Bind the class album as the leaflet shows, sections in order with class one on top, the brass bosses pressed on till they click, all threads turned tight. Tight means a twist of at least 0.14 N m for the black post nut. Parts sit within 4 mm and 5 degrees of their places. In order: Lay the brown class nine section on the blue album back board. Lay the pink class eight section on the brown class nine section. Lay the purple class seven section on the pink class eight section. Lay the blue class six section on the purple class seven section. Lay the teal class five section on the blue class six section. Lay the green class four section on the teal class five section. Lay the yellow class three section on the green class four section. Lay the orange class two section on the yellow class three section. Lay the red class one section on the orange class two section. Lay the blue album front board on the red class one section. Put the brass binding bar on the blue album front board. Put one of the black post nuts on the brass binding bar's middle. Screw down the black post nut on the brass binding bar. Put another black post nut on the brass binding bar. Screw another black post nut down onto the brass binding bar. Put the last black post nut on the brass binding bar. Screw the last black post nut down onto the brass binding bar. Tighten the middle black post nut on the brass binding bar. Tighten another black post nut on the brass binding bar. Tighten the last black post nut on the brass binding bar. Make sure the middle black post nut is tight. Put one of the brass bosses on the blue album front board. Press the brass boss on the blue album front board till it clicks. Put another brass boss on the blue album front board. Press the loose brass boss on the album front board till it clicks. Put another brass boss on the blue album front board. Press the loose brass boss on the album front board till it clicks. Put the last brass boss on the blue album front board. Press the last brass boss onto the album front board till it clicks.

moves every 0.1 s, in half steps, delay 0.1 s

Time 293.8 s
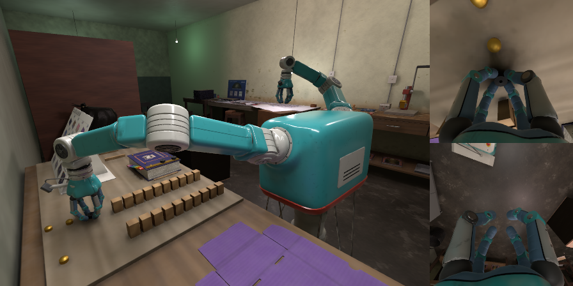C518 R599530560500600500485500599028t500479623i521500623m500521624r479500623e663510558 L403592384500600500410500544018t500515624i517500624m500484624r485500625e471523366

Lt500492496i490500494m500511494r512500494
Lt500489495i486500492m500515492r516500492
L502500501
Lm500514493
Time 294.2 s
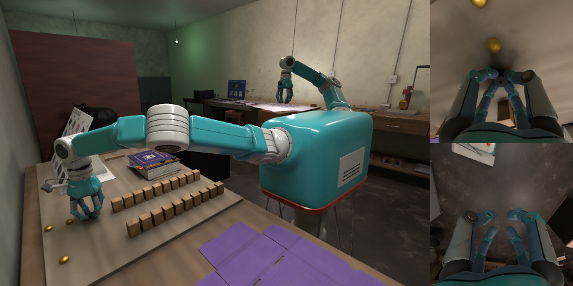C518 R599530560500600500485500599028t500479623i521500623m500521624r479500623e663510558 L403593384500600500410500544016t500514623i516500623m500485623r486500623e471523366

L500494500t500491495
L500488500
L500480500
L503472499500498500500
L506458507500486500500
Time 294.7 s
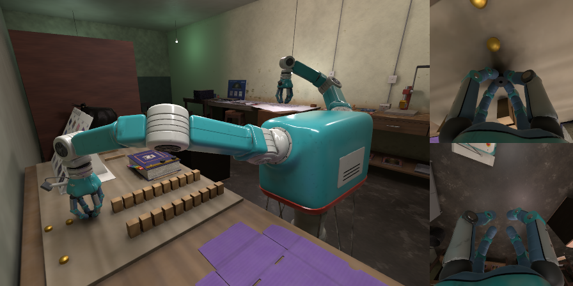C518 R599530560500600500485500599028t500479623i521500623m500521624r479500623e663510558 L402591384500600500410500544016t500514623i515500623m500485623r486500623e471523366

L511450522500468500500
L523454548498444499500
L536466575499424497500
L542472588501414498500
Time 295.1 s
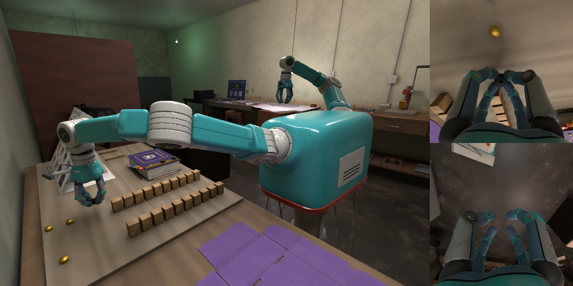C518 R599529560500600500485500599028t500479623i521500623m500521624r479500623e663510558 L405582390500600500402500522016t500514623i515500623m500485623r486500623e473521365

L544474589500412500500
L544474589499410497500
L544476589499410497500
L542476588501412498500
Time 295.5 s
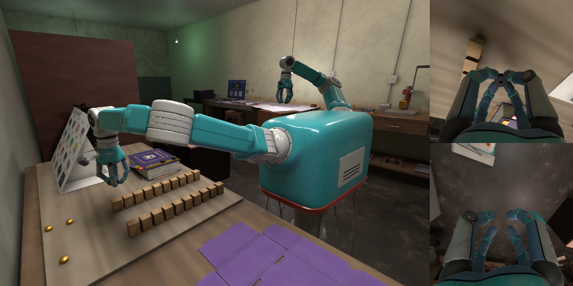C518 R599529560500600500485500599028t500479623i521500623m500521624r479500623e663510558 L414577409500600500409500459016t500514623i515500623m500485623r486500623e472520366

L544474589500412500500
L544474589499410497500
L542476588501410498500e471514540
L540478583500416500500e474508541
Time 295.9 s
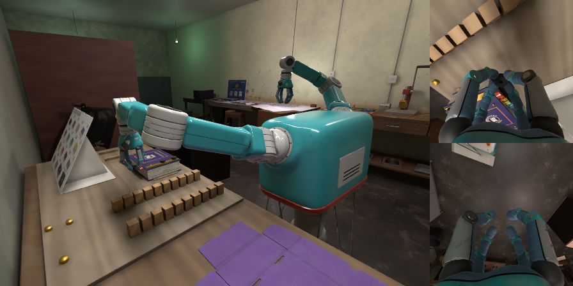C518 R599529560500600500485500599028t500479623i521500623m500521624r479500623e663510558 L423572429500600499452500412016t500514623i515500623m500485623r486500623e467523372

L538478576500422500500
L528494554501440498500
L515510532501462498500
L506510511501480498500
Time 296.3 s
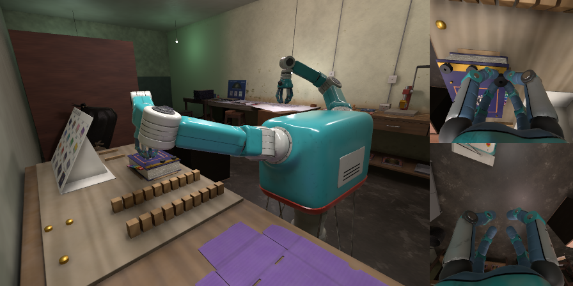C518 R599530560500600500485500599028t500479623i521500623m500521624r479500623e663510558 L430569445500600500505500400016t500514623i515500623m500485623r486500623e462525380

hold
L501498498
hold
L500500500
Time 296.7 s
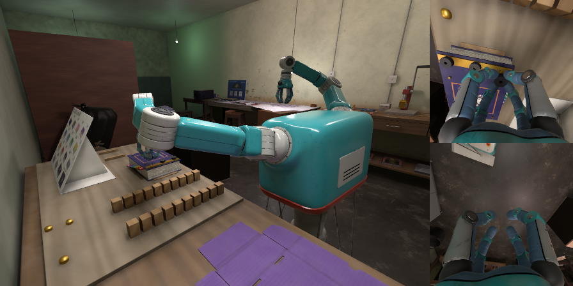C518 R599530560500600500485500599028t500479623i521500623m500521624r479500623e663510558 L431571447501600500514500401016t500514623i515500623m500485623r486500623e462526382

L497510501
L495520502
L495522502
L498520499
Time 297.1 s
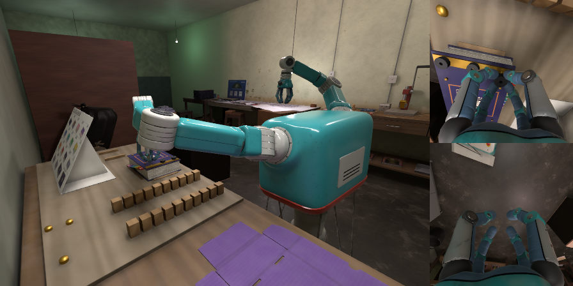C518 R599530560500600500485500599028t500479623i521500623m500521624r479500623e663510558 L430574447501600500514500401016t500514623i515500623m500485623r486500623e461526382

L501514498
L501508498
L500506500
L500506500
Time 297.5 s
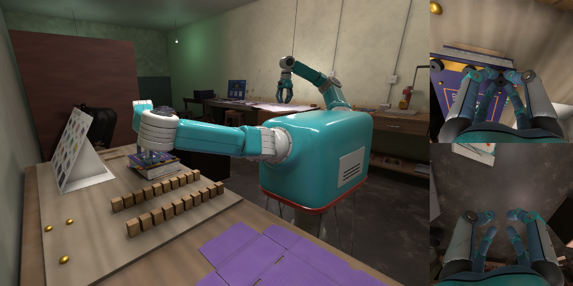C518 R599530560500600500485500599028t500479623i521500623m500521624r479500623e663510558 L430577447501600500514500401016t500514623i515500623m500485623r486500623e461527382

L503506499
L503504499
hold
hold
L502502501500546500500t500487493i481500490m499519490r521500488
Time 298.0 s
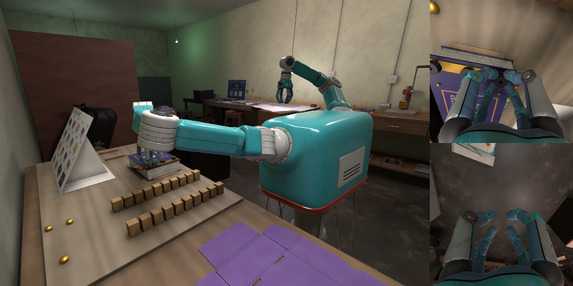C518 R599530560500600500485500599028t500479623i521500623m500521624r479500623e663510558 L430578447501600500514500401016t500514623i515500623m500485623r486500623e461527382

L502502501500592500500t500485492i479500488m499522488r523500486
L502502501502610501500i478500487m499522487r524500485
L503502499502614501500t500484491
L503500499502614501500
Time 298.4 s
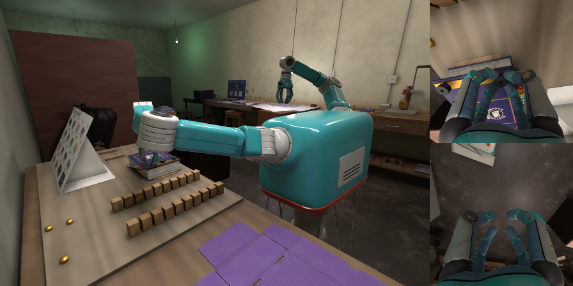C518 R599530560500600500485500599028t500479623i521500623m500521624r479500623e663510558 L430578447500600500462500407015t500514623i515500623m500485623r486500623e461528382

L503500499500614500500
L503500499500614500500
L503500499499614502500
L501500498502614501500
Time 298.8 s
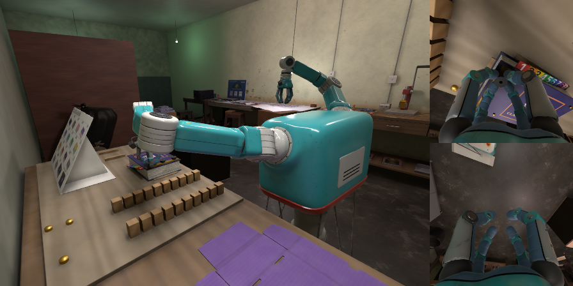C518 R599530560500600500485500599028t500479623i521500623m500521624r479500623e663510558 L430578447501600500406501465015t500514623i515500623m500485623r486500623e461529382

L501500498502614501500
L501500498502614501500e499498502
L501500498499612502500
L501500498499612502500
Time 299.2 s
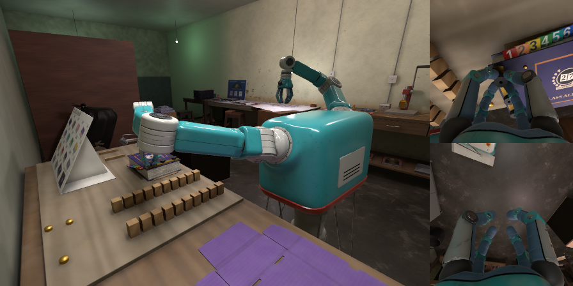C518 R599530560500600500485500599028t500479623i521500623m500521624r479500623e663510558 L430578447500600500407500536015t500514623i515500623m500485623r486500623e461529382

L501500498502612501500
L501500498502612501500
L499500497502614501500
L499500497500612500500
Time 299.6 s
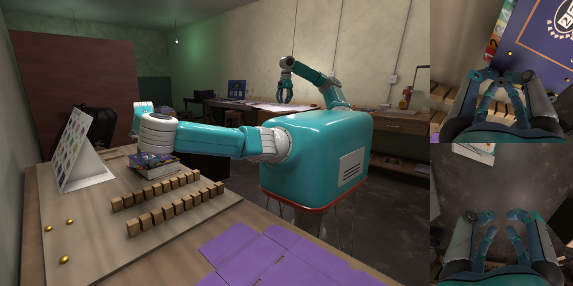C518 R599530560500600500485500599028t500479623i521500623m500521624r479500623e663510558 L430578447500600500473500596015t500514623i515500623m500485623r486500623e461529382

L499500497500612500500e503494499
L499500497501612503500
L501500498501612503500
L498500499502612501500
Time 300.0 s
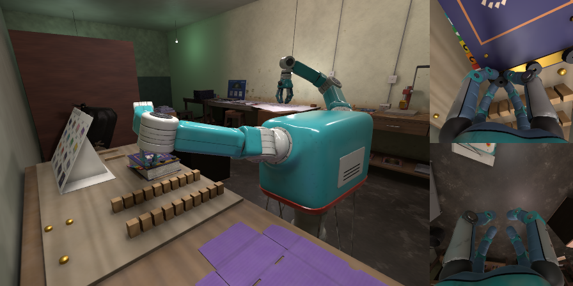C518 R599530560500600500485500599028t500479623i521500623m500521624r479500623e663510558 L430578447500600500553500585015t500514623i515500623m500485623r486500623e461529382

L498500499500614500500
L500500500500612500500
L500500500502612501500
L500500500502612501500
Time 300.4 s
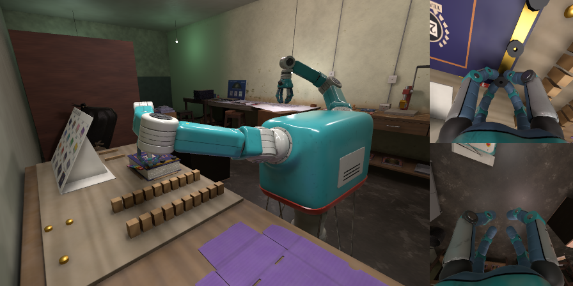C518 R599529560500600500485500599028t500479623i521500623m500521624r479500623e663510558 L430578447500600499598500518015t500514623i515500623m500485623r486500623e461529382

L500500500502612501500
L500500500502612501500
L500500500502604501500t500488494i484501492m499517492r518501490
L500498500500572500500t500496498i494500498m500506498r507500497
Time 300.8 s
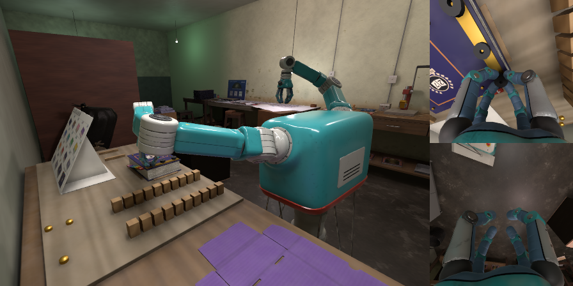C518 R599530560500600500485500599028t500479623i521500623m500521624r479500623e663510558 L430578447500600500580500440015t500514623i515500623m500485623r486500623e461530382

L500498500500528500500t500501500i501500500m500499500r499500500
L502496501500466500500t500502500i502500500m500498500r498500500
L502496501500414500500t500503500i503500500m500497500r497500500
L502494501498392499500t500503499i503500499m500497499r497500499
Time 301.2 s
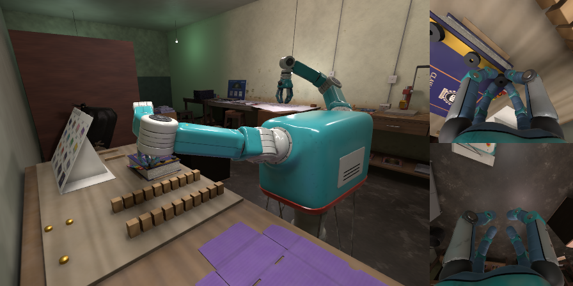C518 R599530560500600500485500599028t500479623i521500623m500521624r479500623e663510558 L430578447500600500565500424019t500516623i517500623m500483623r484500624e461530382

L501494498498388499500e502490501
L501494498500386500500t500501500i501500500r499500500
L501492498500386500500m500499500r498500500
L501494498501388498500
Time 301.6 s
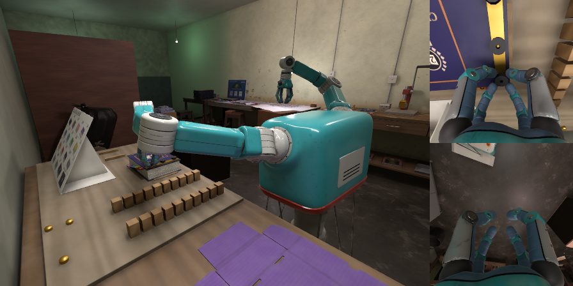C518 R599529560500600500485500599028t500479623i521500623m500521624r479500623e663510558 L430578447500600499599500485024t500519622i519500622m500481622r481500623e461529382

L501496498501388498500t500501500
L503498499498386499500i501500500
L503498499498386499500
L500496500498386499500
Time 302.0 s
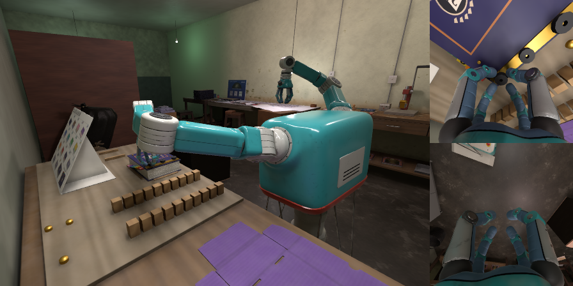C518 R599530560500600500485500599028t500479623i521500623m500521624r479500623e663510558 L430577447501600500571500571026t500520623i520500623m500481622r480500623e461529382

L501496498500386500500
L501498498500388500500
L501498498498388499500
L500498500498388499500
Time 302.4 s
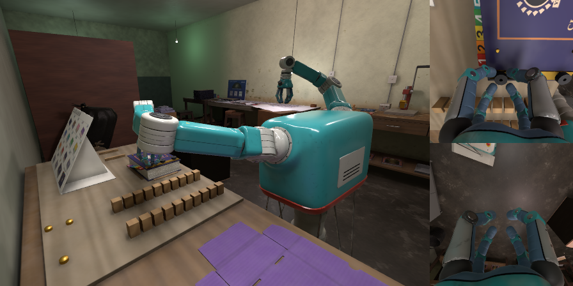C518 R599530560500600500485500599028t500479623i521500623m500521624r479500623e663510558 L430577447500600500495500600026t500520623i520500623m500481622r480500623e461529382

L500498500500388500500
L503496499500386500500
L503496499500388500500
L501498498498388499500e502492501
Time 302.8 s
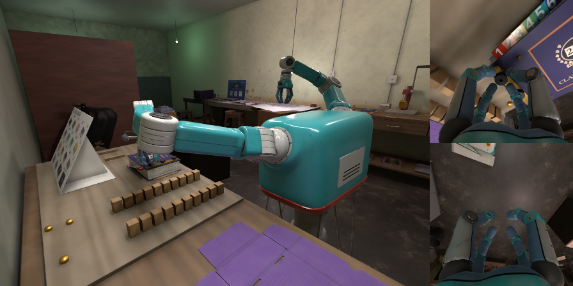C518 R599530560500600500485500599028t500479623i521500623m500521624r479500623e663510558 L430577447500600500423500563026t500520623i520500623m500481622r480500623e461529382

L501498498499388497500
L500496500501388498500
L501498498500386500500
L501498498498388499500
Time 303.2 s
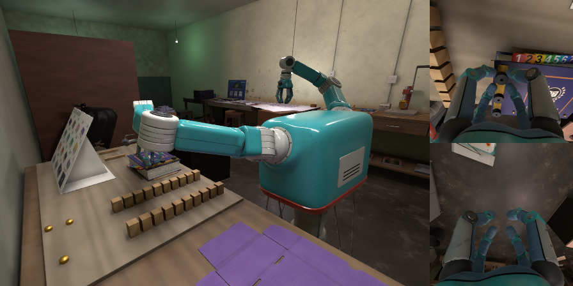C518 R599530560500600500485500599028t500479623i521500623m500521624r479500623e663510558 L430577447501600500401501485026t500520623i520500623m500481622r480500623e461528382

L503498499498386499500
L502498501498388499500
L500496500500388500500
L500496500501388498500
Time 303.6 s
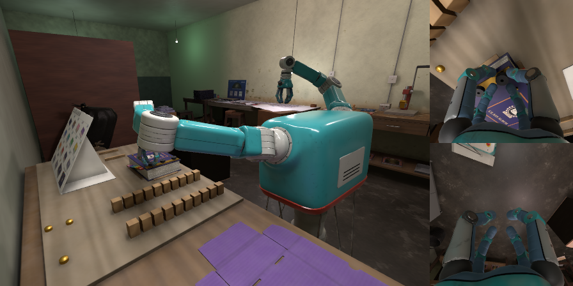C518 R599530560500600500485500599028t500479623i521500623m500521624r479500623e663510558 L430577447500600499445500417026t500520623i520500623m500481622r480500623e461528382

L501498498501394498500t500497500i496500500m500503500r504500500
L501502498498434499500t500496500i495500500
L501504498498476499500t500496500i495500500m500504500r505500500
L501502498500496500500t500496500i495500500m500504500r505500500
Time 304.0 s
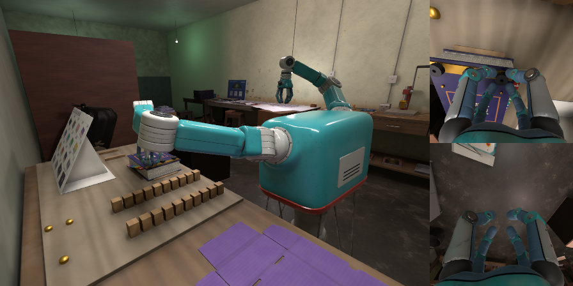C518 R599530560500600500485500599028t500479623i521500623m500521624r479500623e663510558 L430577447500600500510500401022t500518623i518500623m500482623r482500623e461528382

Lt500501500i495500500r501500500
Lt500498499i496500498m500503499r504500498
Lt500492496i488500493m500511494r513500493
Lt500488494i484500490m500516491r517500490
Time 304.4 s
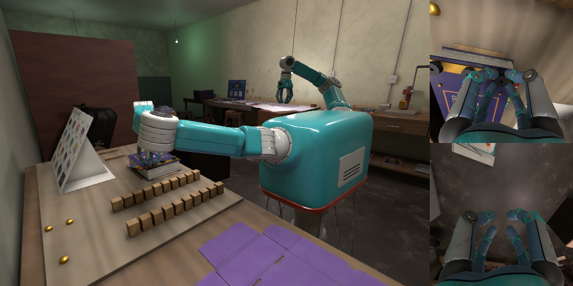C518 R599530560500600500485500599028t500479623i521500623m500521624r479500623e663510558 L430578447500600500512500401019t500517623i515500624m500484623r483500624e461528382

Lt500490495m500515492r516500492
L501498498500524500500i485500492
L501496498500568500500
L501496498502600501500
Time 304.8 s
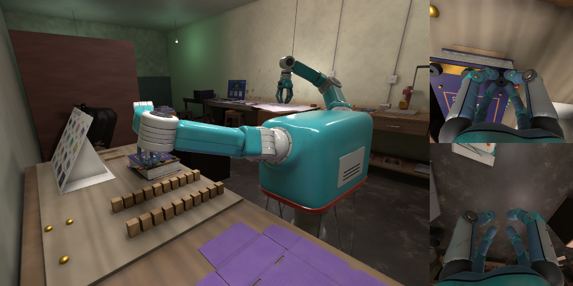C518 R599530560500600500485500599028t500479623i521500623m500521624r479500623e663510558 L430578447501600500505500400016t500515622i514500622m500485622r485500622e461528382

L501498498502612501500
L503496499502610501500e503492499
L502496501502612501500
L502496501502612501500
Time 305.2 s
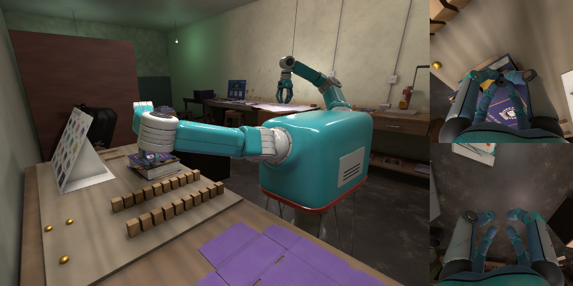C518 R599530560500600500485500599028t500479623i521500623m500521624r479500623e663510558 L430578447501600500434500425016t500515622i514500622m500485622r485500623e461528382

L502498501501612503500t500489494i484500491r517500491
L502496501501612503500t500488494i482500490m500517491r519500490
L502496501502612501500t500487493i480500488m500519489r521500488
L502496501502612501500t500486492i479500487m500520488r521500487
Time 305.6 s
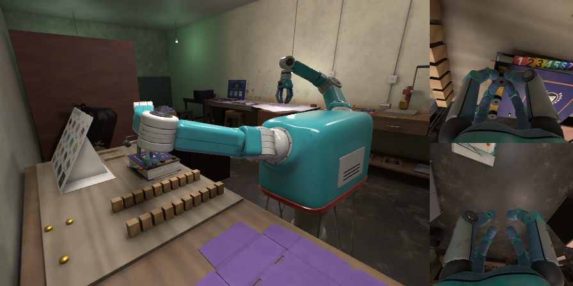C518 R599529560500600500485500599028t500479623i521500623m500521624r479500623e663510558 L430578447500600500400500497016t500515622i514500622m500485622r485500623e461528382

L503496499502612501500
L503496499502612501500
L503496499502612501500
L503496499502612501500
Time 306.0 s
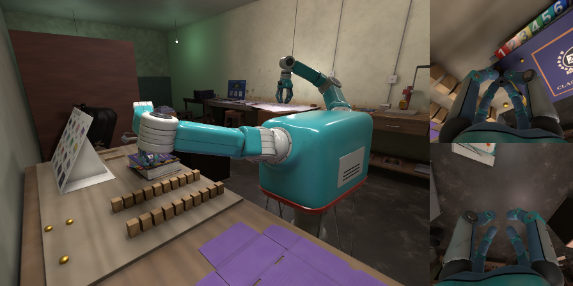C518 R599530560500600500485500599028t500479623i521500623m500521624r479500623e663510558 L430578447501600500430500572016t500515622i514500622m500486622r485500622e461529382

L503496499499612502500
L503496499499612502500
L503496499502612501500
L503496499502612501500e500498500
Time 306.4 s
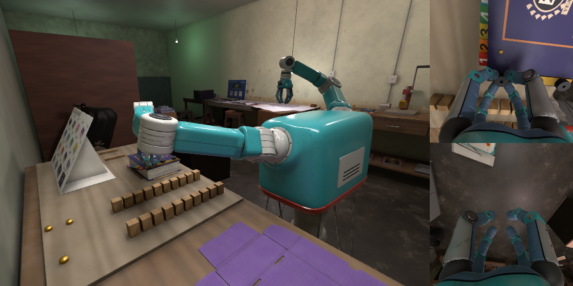C518 R599530560500600500485500599028t500479623i521500623m500521624r479500623e663510558 L430578447500600499506501600016t500515622i514500622m500486622r485500622e461529382

L503496499502612501500
L503496499502612501500
L503496499502612501500
L503496499500612500500
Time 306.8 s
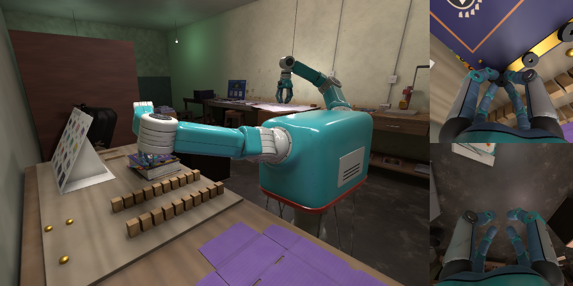C518 R599530560500600500485500599028t500479623i521500623m500521624r479500623e663510558 L430578447500600500577500564016t500515622i514500622m500486622r485500622e461529382

L503496499500612500500
L503496499502612501500e500498500
L503496499502612501500
L503496499502612501500
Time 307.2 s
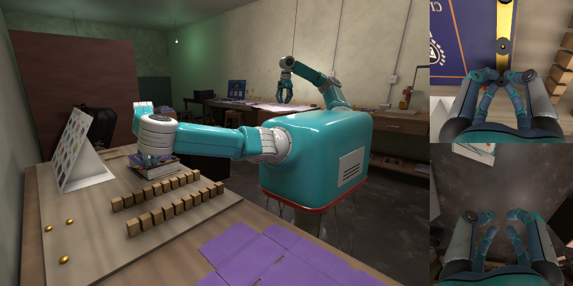C518 R599529560500600500485500599028t500479623i521500623m500521624r479500623e663510558 L430578447501600500599499487016t500515622i514500622m500486622r485500622e460530382

L501496498502612501500i480499488m501520488
L501494498501590503500t500493497i489500495m501511495r511500495
L501494498499552502500t500499500i499500500m500500501r501500500
L501492498500496500500t500501500i501500500m500499500r499500500
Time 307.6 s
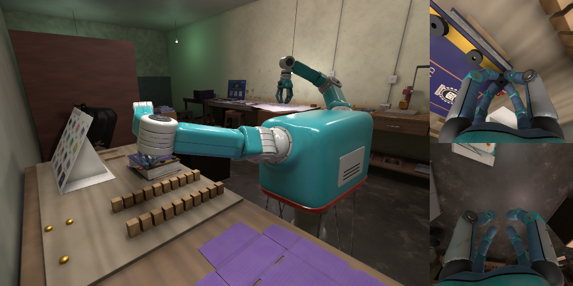C518 R599530560500600500485500599028t500479623i521500623m500521624r479500623e663510558 L430578447500600500562500421016t500515622i514500623m500485622r485500622e460530382

L501492498500436500500t500502499i502500499m500498499r498500499
L501494498498400499500t500502499m500498499r498500499
L503496499498390499500e502492501
L501496498500388500500
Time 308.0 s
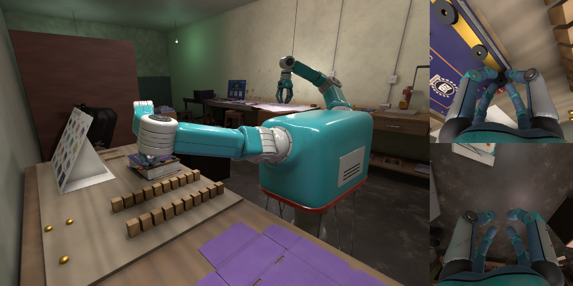C518 R599530560500600500485500599028t500479623i521500623m500521624r479500623e663510558 L430577447500600500584499446021t500517622i517500623m500483622r483500622e460530382

L501496498500386500500i502500500
L501498498499388497500
L500498500499388497500r499500500
L500498500500388500500t500501501i501500501m500499501
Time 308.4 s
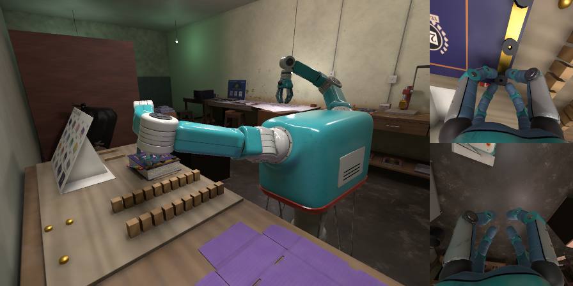C518 R599529560500600500485500599028t500479623i521500623m500521624r479500623e663510558 L430577447501600500597499526023t500518622i518500622m500482622r482500622e461529382

L501496498500388500500i501500501r499500501
L502496496498388499500t500501501m500498501r499500501
L501498498498386499500t500501500i501500500m500499500
L502498501500388500500t500501500
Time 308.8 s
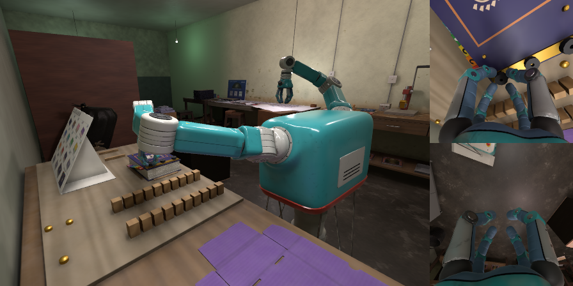C518 R599529560500600500485500599028t500479623i521500623m500521624r479500623e663510558 L430577447501600500546500589025t500519623i520500623m500481623r480500623e461529382

L503498499500388500500
L501498498498386499500
L501498498498386499500
L500496500500388500500e502492501
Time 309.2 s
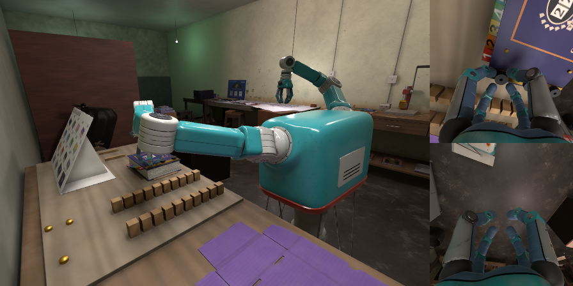C518 R599529560500600500485500599028t500479623i521500623m500521624r479500623e663510558 L430577447500600500464501593026t500520623i520500623m500480623r480500623e461529382

L501496498500388500500
L501496498500388500500
L501498498499390497500
L500498500499388497500
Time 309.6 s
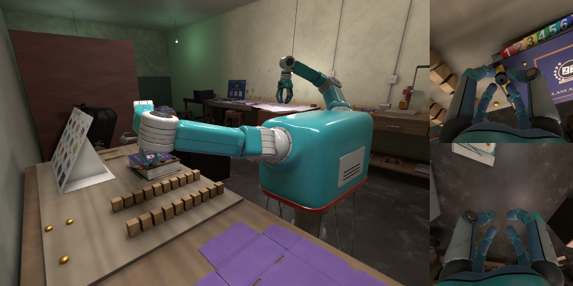C518 R599530560500600500485500599028t500479623i521500623m500521624r479500623e663510558 L430577447500600500407500537026t500520623i520500623m500480623r480500623e461528382

L502498501498386499500
L503498499500388500500
L503496499500388500500
L501496498498388499500
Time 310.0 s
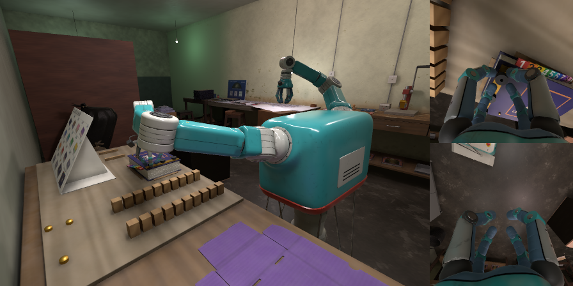C518 R599530560500600500485500599028t500479623i521500623m500521624r479500623e663510558 L430577447500600500410500456026t500520623i520500623m500480623r480500623e461528382

L500498500498388499500
L500498500500386500500
L501498498501388498500
L501498498501412498500t500496500i495500500m500505500r505500500e502492501
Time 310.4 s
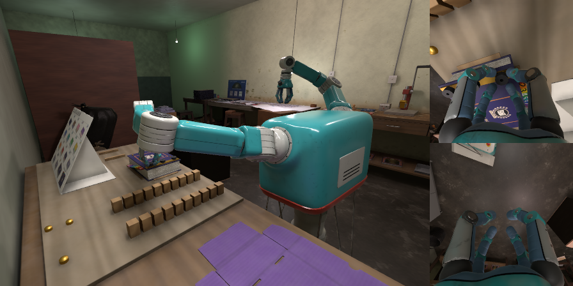C518 R599530560500600500485500599028t500479623i521500623m500521624r479500623e663510558 L430577447500600500472500404026t500520623i520500623m500480623r480500623e461528382

L501502498500456500500
L500502500500488500500t500496500i495500500m500505500r506500500
L501502498t500496500i495500500m500505500
Lt500499500i499500500m500501500r502500499
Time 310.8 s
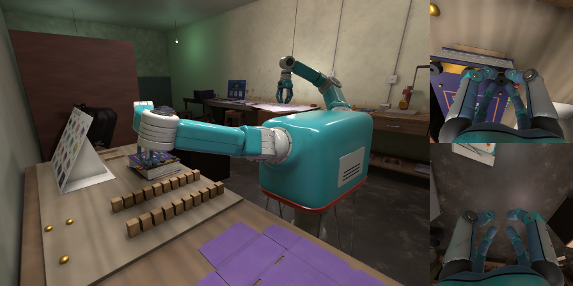C518 R599530560500600500485500599028t500479623i521500623m500521624r479500623e663510558 L430578447500600500512500401019t500517623i516500623m500484623r483500624e461527382

Lt500494497i490500495m500510495r511500494
Lt500489493i482500489m500518489r519500489
L501498498500524500500t500485491i478500486m500523485r524500485
L501498498500568500500i479500487m500522487r523500487
